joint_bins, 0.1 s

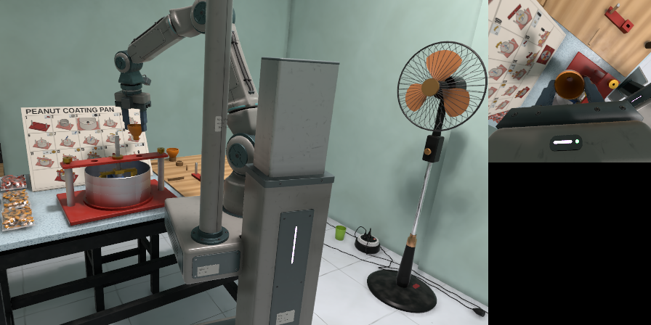R joints -28 20 11 100 -13 59 80, 477 273 227, 12 -8 -99, -58 -81 0, 54. Torso joints 401. Base. Camera -785 361 489, 89 -36 -29, -35 -93 7

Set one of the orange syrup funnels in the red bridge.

120 125 131 126 128 135 137 103 128 128 128 128
